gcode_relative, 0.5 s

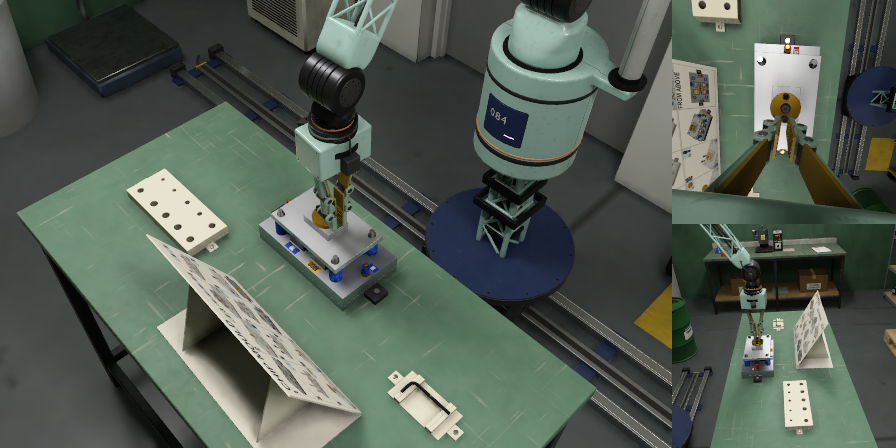R 761 32 153, -1 0 -100, -100 9 1, 11. Base. Camera 1390 741 1198, -44 -50 -75, -74 67 -1

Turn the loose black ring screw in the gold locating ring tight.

G91 G1 X6.9 Y-3.1 Z-0.1 A0.0 B0.2 C-36.7 S21.7
